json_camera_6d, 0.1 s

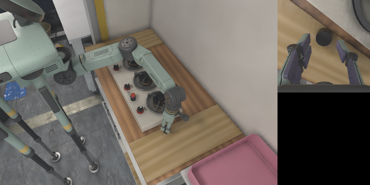R 150 164 990, 0 61 79, 49 -69 53, 52. Base. Camera 1763, -1 -61 -79
{"arm": {"position": [0.150, 0.164, 0.990], "rotation": [-0.873, -0.386, 0.297, 0.488, -0.693, 0.530], "gripper": 0.052}, "base": [0.000, 0.000, 0.000]}

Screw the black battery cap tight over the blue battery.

{"arm": {"position": [0.150, 0.164, 0.992], "rotation": [-0.874, -0.379, 0.303, 0.485, -0.691, 0.535], "gripper": 0.052}, "base": [0.000, 0.000, 0.000]}
